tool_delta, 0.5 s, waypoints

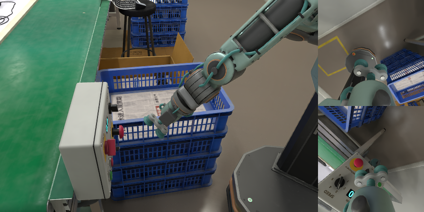R -1 498 494, -61 79 3, 70 56 -44, 40. L 355 357 296, 0 100 0, -82 0 58, 40. Camera 1296, 2 65 76, 100 -3 0

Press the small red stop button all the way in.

R440535553556469486500 L500500500
